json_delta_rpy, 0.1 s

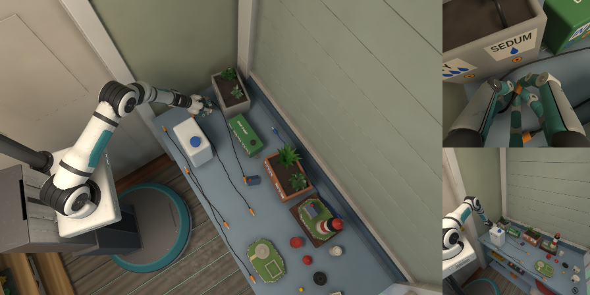R 637 369 58, 64 -4 -77, -74 -32 -59, 7, tips 0 -13 146, 21 -7 145, 7 10 146, -7 8 145, -10 -4 145. Base. Camera 529 -333 1474, 7 32 -95, 95 -32 -4

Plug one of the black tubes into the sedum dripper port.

{"arm": {"position": {"x": -1.4, "y": -2.6, "z": -0.9}, "rotation": {"roll": -4.2, "pitch": 0.1, "yaw": 5.5}, "grip": 0.04}}
